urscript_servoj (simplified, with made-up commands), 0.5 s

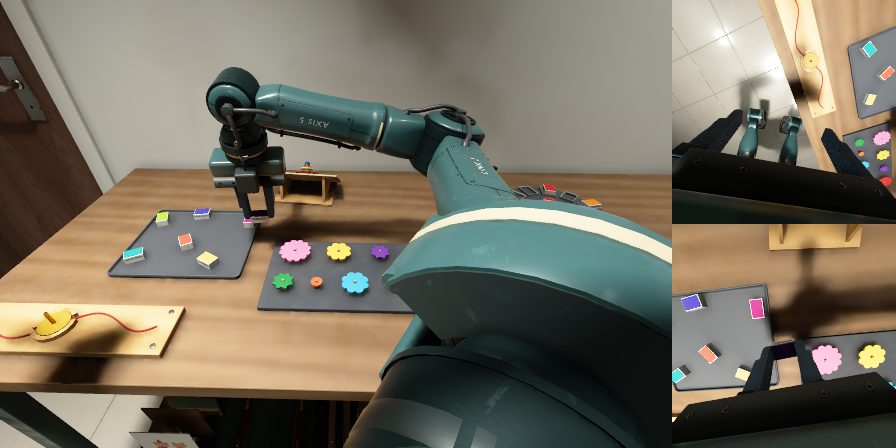R joints 85 65 -74 103 -98 101 85, 466 -359 79, 11 -11 -99, -75 -66 -1, 31. L joints 122 10 -98 74 -59 97 -116, 462 4 225, 0 0 -100, 0 -100 0, 110. Torso joints 252. Base. Head -54 37. Camera 80 -70 394, 47 -65 -60, -81 -59 0
right: servoj([1.4894, 1.1302, -1.2842, 1.7959, -1.7126, 1.7625, 1.4787])
right: rq_move(183)
left: servoj([2.1247, 0.1705, -1.7098, 1.2847, -1.0360, 1.6888, -2.0333])
left: rq_move(0)
set_torso([0.252])
set_base([0.000, 0.000, 0.0000])
set_head([-0.9411, 0.6444])

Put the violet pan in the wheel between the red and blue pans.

right: servoj([1.4492, 1.4873, -1.2370, 1.9086, -1.6536, 1.7507, 1.4388])
right: rq_move(191)
